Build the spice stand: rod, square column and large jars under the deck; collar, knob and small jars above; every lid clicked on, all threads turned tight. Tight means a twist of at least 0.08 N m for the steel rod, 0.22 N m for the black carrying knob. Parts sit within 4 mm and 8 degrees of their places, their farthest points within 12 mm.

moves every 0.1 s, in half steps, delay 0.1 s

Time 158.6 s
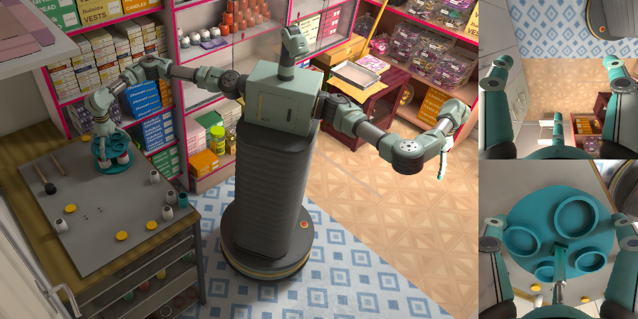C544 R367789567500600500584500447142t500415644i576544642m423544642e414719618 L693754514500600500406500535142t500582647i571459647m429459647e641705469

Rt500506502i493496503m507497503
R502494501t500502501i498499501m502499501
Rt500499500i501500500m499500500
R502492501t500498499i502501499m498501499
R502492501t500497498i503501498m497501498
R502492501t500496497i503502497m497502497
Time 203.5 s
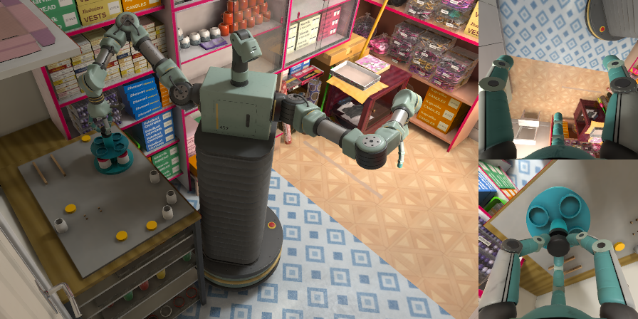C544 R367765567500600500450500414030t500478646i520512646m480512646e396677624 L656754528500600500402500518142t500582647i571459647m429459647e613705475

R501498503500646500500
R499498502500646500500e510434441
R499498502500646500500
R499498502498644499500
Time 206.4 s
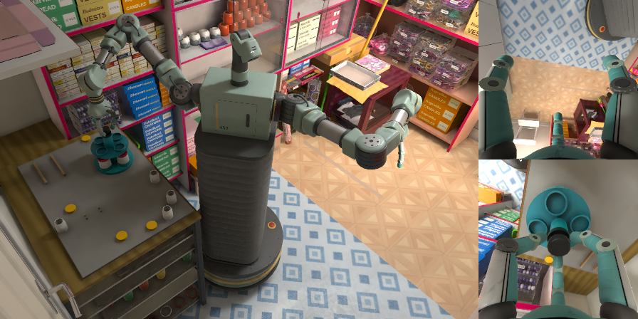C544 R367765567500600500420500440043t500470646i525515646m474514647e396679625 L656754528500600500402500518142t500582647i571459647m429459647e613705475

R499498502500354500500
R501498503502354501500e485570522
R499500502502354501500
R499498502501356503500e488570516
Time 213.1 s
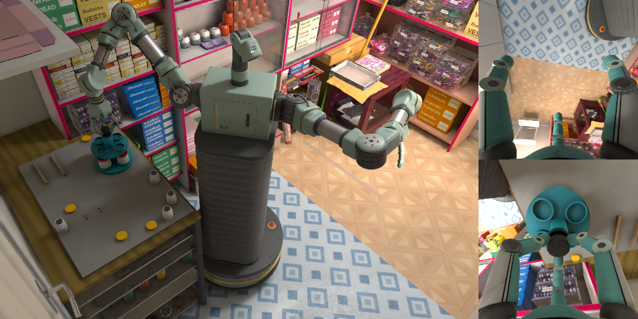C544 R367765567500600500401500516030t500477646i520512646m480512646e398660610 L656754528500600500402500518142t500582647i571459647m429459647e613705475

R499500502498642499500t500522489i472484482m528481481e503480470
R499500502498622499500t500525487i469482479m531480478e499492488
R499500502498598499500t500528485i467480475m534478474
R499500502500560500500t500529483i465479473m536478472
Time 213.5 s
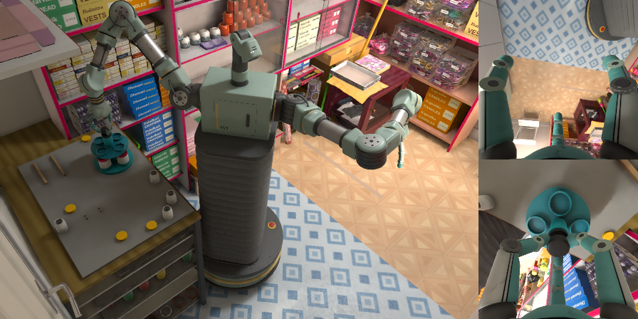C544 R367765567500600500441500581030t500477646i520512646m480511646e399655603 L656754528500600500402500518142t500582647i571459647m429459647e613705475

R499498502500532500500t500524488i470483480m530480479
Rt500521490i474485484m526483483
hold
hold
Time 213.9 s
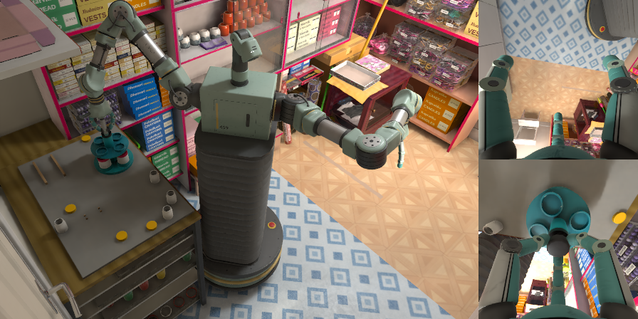C544 R367765567500600500465500594030t500477646i520512646m480511646e399654600 L656755528500600500402500518142t500582647i571459647m429459647e613705475

Rt500516493i480488489m521486489
R500498500500492500500t500506498i493496497m507495497
R500498500500454500500t500499500i501500500m499500500
R500500500500412500500t500498500i502501500m499501500e493540556
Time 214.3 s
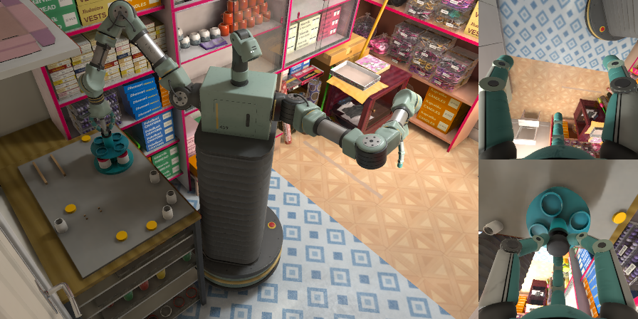C544 R367765567500600500463500593032t500476646i520513646m479512647e399654601 L656754528500600500402500518142t500582647i571459647m429459647e613705475

R501500503500376500500t500497500i503501500m498501500
R500500504499360502500t500497500m498502500
R500498504499356502500i502501500
R499498502499356502500m498502500e486570566
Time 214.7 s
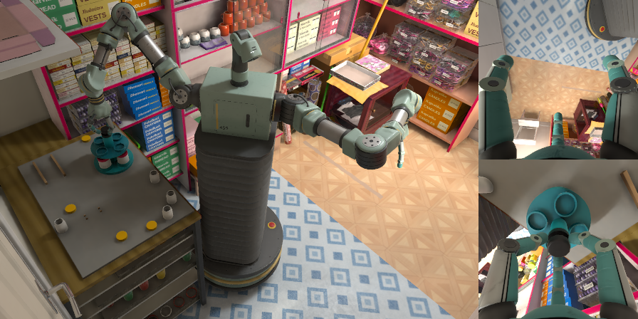C544 R367765567500600500415500552039t500472646i523514646m476513647e398661610 L656754528500600500402500518142t500582647i571459647m429459647e613705475

R499498502500356500500t500499500i502500500
R499500502502356501500t500499500e483574554
R498500504502356501500t500498500
R498500504502356501500e487572542
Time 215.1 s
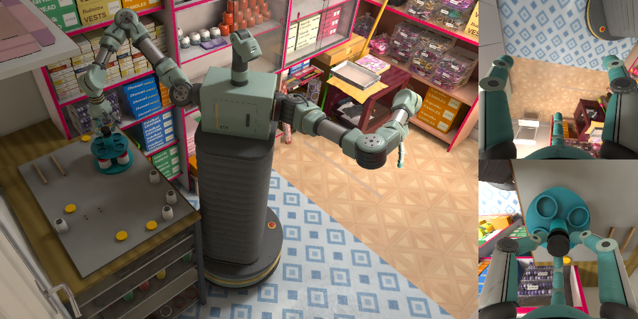C544 R367765567500600500403500475042t500471646i525515646m474515647e397672621 L656754528500600500402500518142t500582647i571459647m429459647e613705475

R498498504500356500500
R499498502500356500500e486572533
R499498502500354500500
R499498502502354501500e486570524
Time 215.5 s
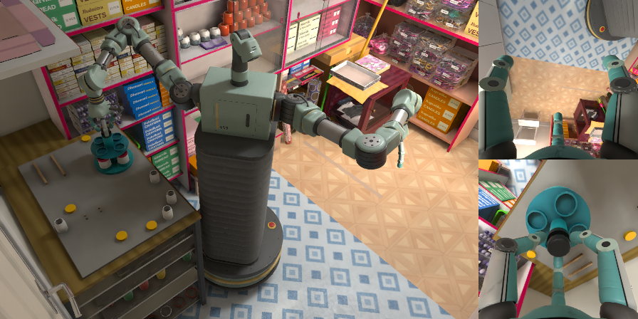C544 R367765567500600499450499413043t500470646i525515646m474515647e395683627 L656754528500600500402500518142t500582647i571459647m429459647e613705475

R499498502502354501500
R499498502500356500500e488568516
R499498502500356500500e489568515
R499498502500356500500
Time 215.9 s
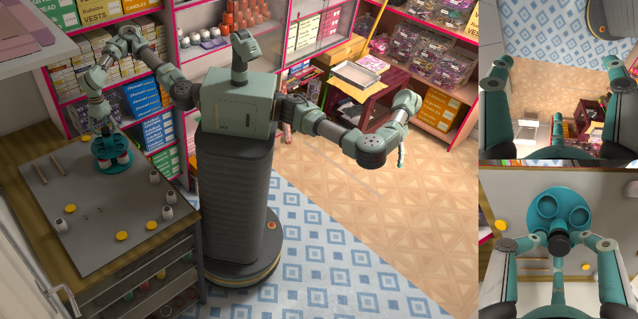C544 R366765567500600500528500404043t500470646i525515646m474515647e393694631 L656754528500600500402500518142t500582647i571459647m429459647e613705475

R500498500500356500500e487570509
R499498502502356501500
R500498500500354500500e488566503
R500500500499354502500
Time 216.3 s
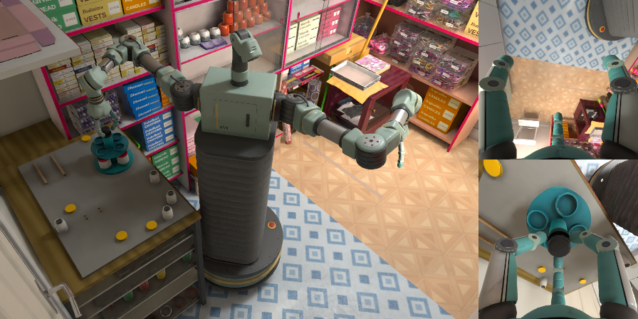C544 R366765567500600500588500452043t500470646i525515646m474515647e391705633 L656754528500600500402500518142t500582647i571459647m429459647e613705475

R502500501499354502500e491568500
R502498501499356502500
R502498501502356501500e486562493
R500498500502356501500
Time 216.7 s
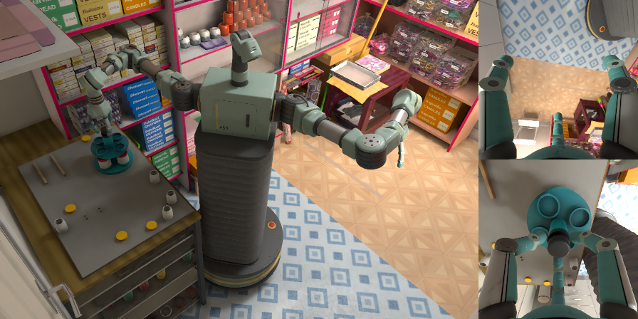C544 R366765567500600499595501530043t500470646i525515646m474515647e390715633 L656754528500600500402500518142t500582647i571459647m429459647e613705475

R500498500502356501500
R499498502500356500500e494532493
R501498503500356500500
R503498504500354500500
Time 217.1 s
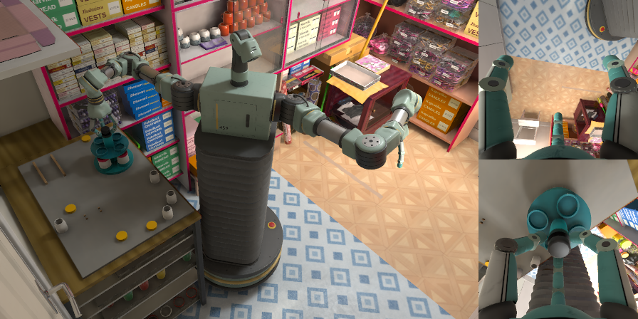C544 R366765566500600500545500589043t500470646i525515646m474515647e388723631 L656754528500600500402500518142t500582647i571459647m429459647e613705475

R504498502500354500500
R502498501500358500500
R501498503500378500500
R501498503500404500500e493534486
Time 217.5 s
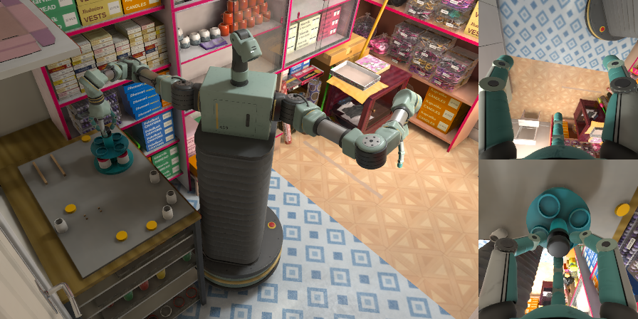C544 R367765566500600500468500595043t500470646i525515646m474515647e387728630 L656754528500600500402500518142t500582647i571459647m429459647e613705475

R501498503500440500500
hold
hold
R499498502500498500500
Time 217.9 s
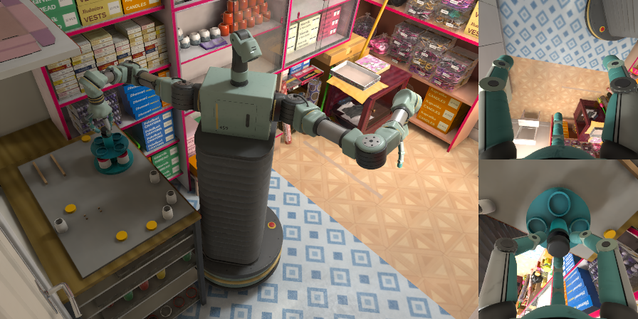C544 R367765566500600500437500578043t500470646i525515646m474515647e386733628 L656754528500600500402500518142t500582647i571459647m429459647e613705475

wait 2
Rt500507501i497498501m505497500
Rt500509501
Rt500505500i496498500m505497499
Rt500501499i495497499m501499499
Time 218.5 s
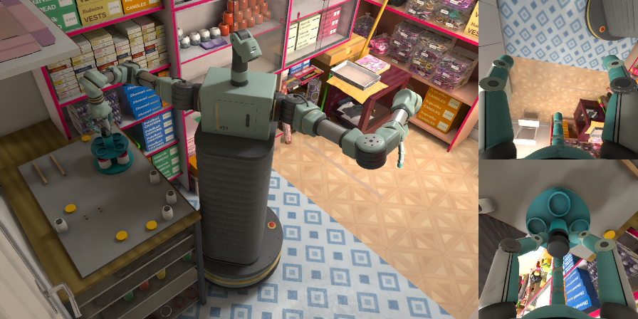C544 R367765566500600500437500578037t500475647i524513647m477513647e386733628 L656754528500600500402500518142t500582647i571459647m429459647e613705475

Rt500508497i492495497m509494496
Rt500520492i479488489m523486488
R501498503t500525488i474485484m529483483
hold
R501498503500524500500t500522489i476486485m526484484
R499498502500566500500t500521490i477487486m525485485
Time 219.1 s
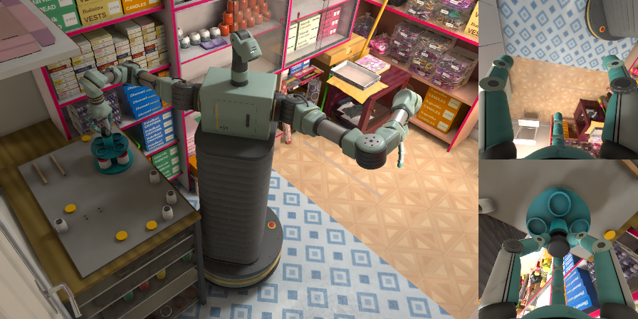C544 R367765566500600500437500578031t500477646i520512646m479512646e386733628 L656754528500600500402500518142t500582647i571459647m429459647e613705475

R499498502500608500500t500520491i477487487m524485486
R499498502500632500500e507450514
R499498502500642500500i478487488
R499498502500644500500t500519491i478488488m523485487e507448512
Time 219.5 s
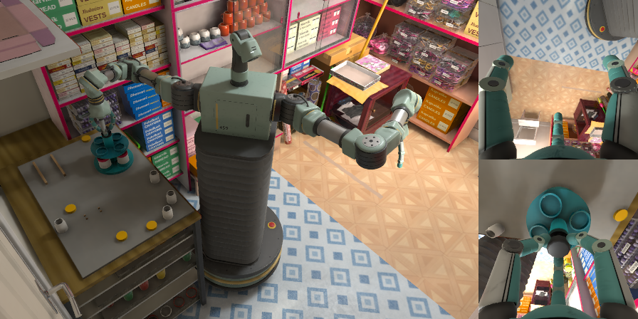C544 R367765566500600500478500598031t500477646i520512646m479513646e387728630 L656754528500600500402500518142t500582647i571459647m429459647e613705475

R498498504499646502500
R498498504499644502500e509446509
R498498504500644500500
R499498502498644499500e509442504
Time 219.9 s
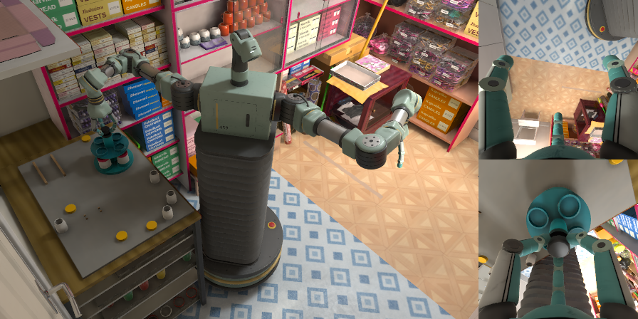C544 R367765566500600500554500584031t500477646i520512646m479513646e389719632 L656754528500600500402500518142t500582647i571459647m429459647e613705475

R498498504498646499500
R499498502500646500500e510440502
R501498503500646500500
R501498503500644500500e511440496
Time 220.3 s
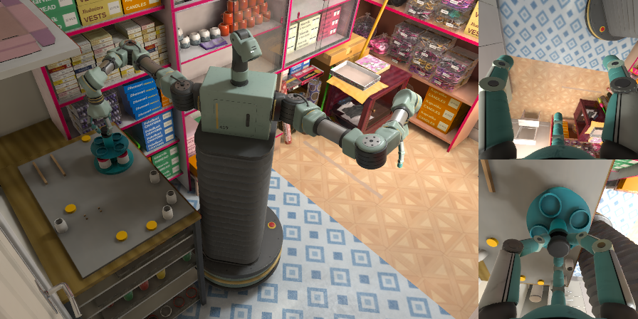C544 R366765567500600500598500520031t500478646i520512646m479513646e390709633 L656754528500600500402500518142t500582647i571459647m429459647e613705474

R501498503500644500500
R501498503500644500500e512440494
R501498503500646500500
R501500503498646499500
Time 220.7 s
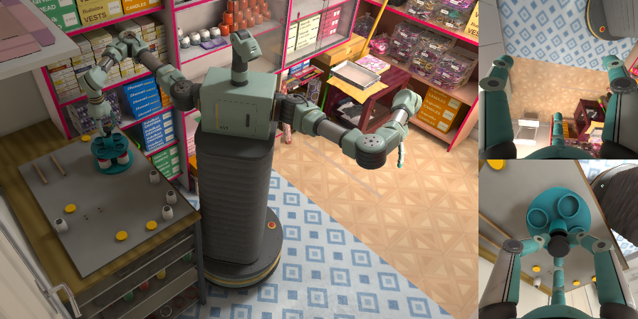C544 R367765567500600500583500444031t500477646i521512646m479513646e392699632 L656754528500600500402500518142t500582647i571459647m429459647e613705474

R499500502498646499500e513432482
R499500502500644500500
R499498502500644500500e511436477
R499500502500644500500t500522489i475486485m525483484
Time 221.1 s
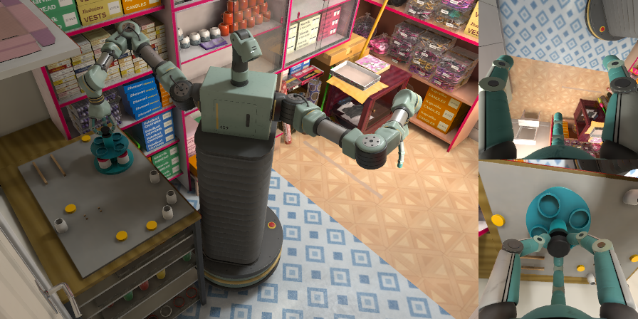C544 R367765567500600500517500401031t500477646i521511646m479513646e394688629 L656755528500600500402500518142t500582647i571459647m429459647e613705474

R499500502500646500500t500524487i472485482m528481481e510436469
R499500502500646500500t500526486i469483480m530480479
R499500502500646500500t500527486m531480479
R499500502499644502500i469483479m531479478e513432453
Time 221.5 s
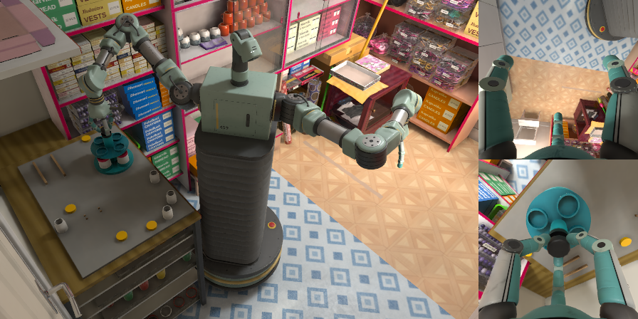C544 R367765567500600500441500419031t500478646i520511646m479512646e395677624 L656754528500600500402500518142t500582647i571459647m429459647e613705474

R499500502497644501500
R499500502497644501500
R499500502498646499500e511436434
R499500502500646500500
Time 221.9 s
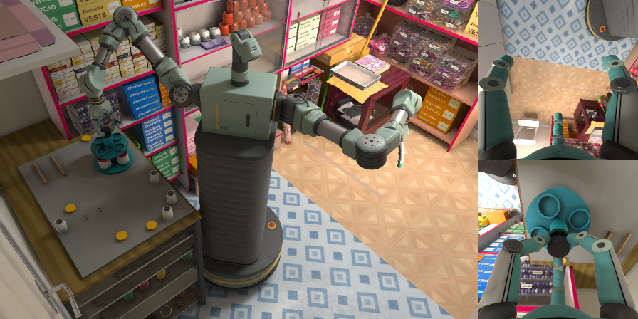C544 R367765567500600500401500486030t500478646i520512646m479512646e397666615 L656755528500600500402500518142t500582647i571459647m429459647e613705475

R497500501500644500500t500524487i472485482m528481481e507442424
R497500501500644500500t500526486i469483480m531480479e507456439
R499500502498632499500t500521490i475486486m525483485e503476466
R499500502498612499500t500520491i477487487m523484486e500484476
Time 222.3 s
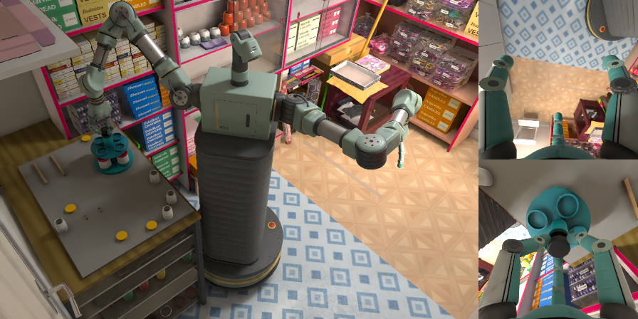C544 R367765566500600500421500561030t500478646i520512646m479512646e399656604 L656754528500600500402500518142t500582647i571459647m429459647e613705475

R499500502498580499500t500521490i476486486m525483485
R499500502500546500500t500520491i477487487m523484486
hold
Rt500522489i474486484m526482484
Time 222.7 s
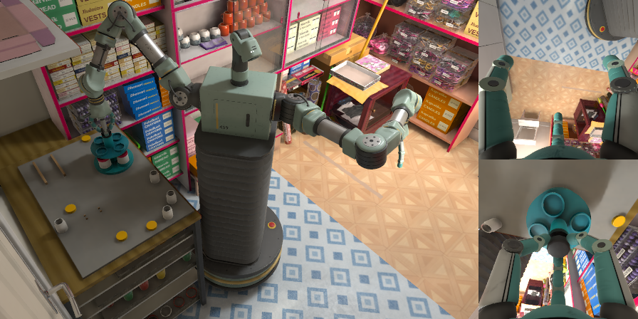C544 R367765566500600500462500593031t500477646i520512646m479512646e399654600 L656754528500600500402500518142t500582647i571459647m429459647e613705475

Rt500525487i472484482m529481481
Rt500527485i469483479m531479478
Rt500521490i476486486m524484485
R499498502t500507497i491495496m509494496
R499498502500492500500t500499500i501500500m499500500
R499498502500454500500t500498500i502501500m498501500
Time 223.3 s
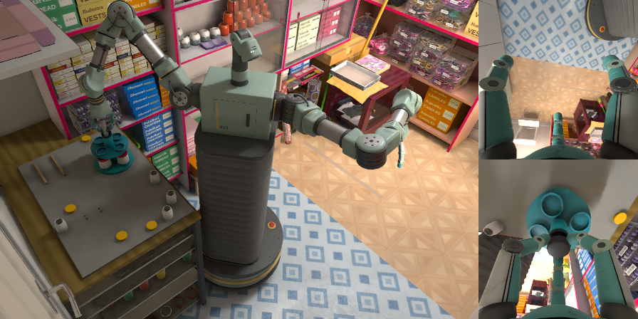C544 R367765566500600500464500593031t500477646i520512646m479512646e399653599 L656754528500600500402500518142t500582647i571459647m429459647e613705475

R501500503500410500500t500497500i502501500m498501500
R501500503500374500500t500496500i503501500m497502500e491556580
R500500504500358500500t500495500i504502500m497502500
R498498504500352500500m498501500
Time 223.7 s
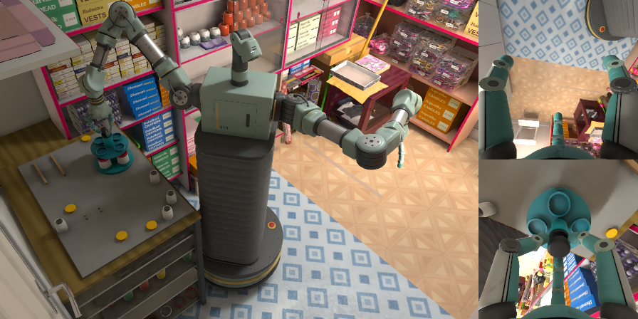C544 R367765566500600500433500574038t500473647i523514646m476514647e398657606 L656754528500600500402500518142t500582647i571459647m429459647e613705475

R498498504500352500500i501501500
R499498502499350502500e488572563
R499498502499352502500
R501498503500352500500e488576554
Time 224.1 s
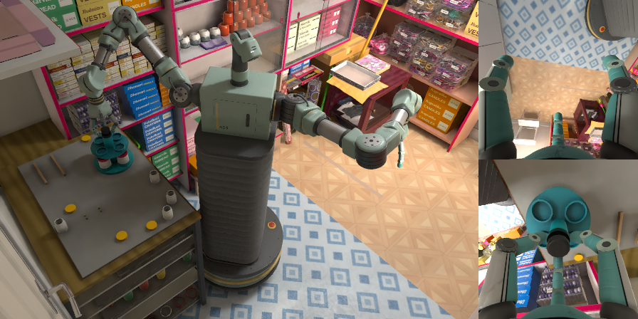C544 R367765567500600500400500502044t500470647i526515646m474515647e397668618 L656754528500600500402500518142t500582647i571459647m429459647e613705475

R498498504502352501500
R498500504502352501500e486574540
R498500504500352500500
R499500502500352500500e487574532
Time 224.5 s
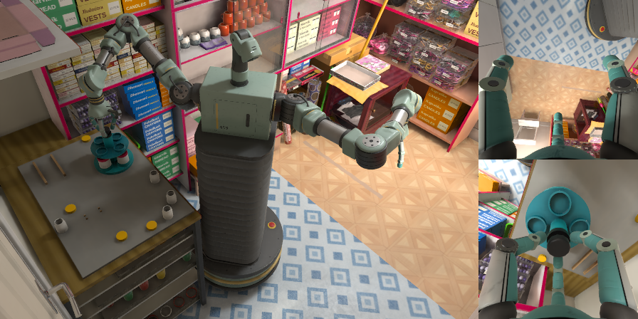C544 R367765567500600500430500428044t500470647i526515646m474515647e395680626 L656754528500600500402500518142t500582647i571459647m429459647e613705475

R499498502500354500500
R499498502500374500500
R499498502502400501500e491546514
R499498502500440500500
